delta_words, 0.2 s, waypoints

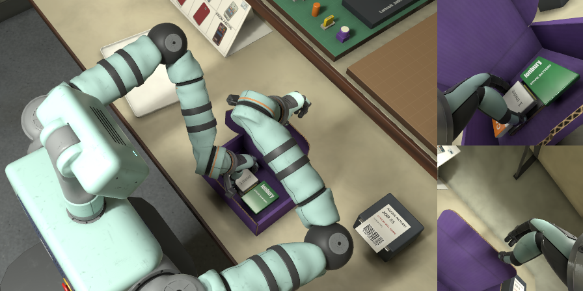R 164 1014 699, 17 98 14, 76 -22 61, 22, tips 13 22 104, 17 57 106, 4 56 106. L 64 1286 691, 0 100 0, -78 0 -63, 51, tips 13 -7 105, 18 -70 105, 3 -70 105. Base. Camera 1312, 0 85 52, 100 0 0

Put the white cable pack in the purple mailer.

R left 2 down 16 near 1 tipaway 1 tipright 1 close 11t500505500i500494500m500494500 L right 0 close 14t501500500i500501500m500501500 B500500500
